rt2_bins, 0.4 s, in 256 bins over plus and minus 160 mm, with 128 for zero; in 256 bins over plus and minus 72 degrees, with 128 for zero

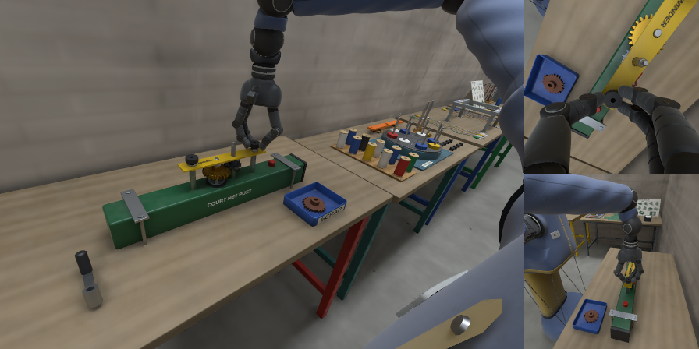R 678 -249 183, 0 0 -100, 85 52 0, 20, tips 0 -22 176, 15 20 177, -15 21 177. Camera 152 163 472, 65 -56 -51, -60 -79 11

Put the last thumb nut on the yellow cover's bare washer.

0 128 130 128 128 128 61 246 128 124 130 128 131 129 128 132 129
